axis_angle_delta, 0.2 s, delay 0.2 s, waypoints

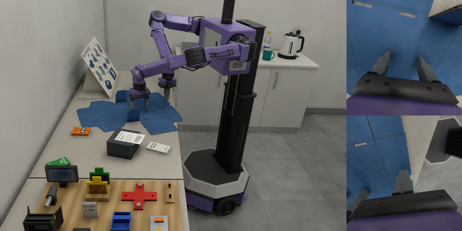R 377 -16 40, 1 0 -100, -100 -5 -1, 0. L 558 49 21, 0 0 -100, 100 5 0, 70. Base. Camera 956 1497 793, -34 -81 -47, -93 36 6

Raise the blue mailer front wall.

right position: -3.5 -0.2 -2.2; rotation: 0.19 0.98 0.02 0.4; gripper: 0.0
left position: 0.0 0.0 -1.4; rotation: -0.44 0.70 -0.56 0.4
base: 0.0 0.0 0.0
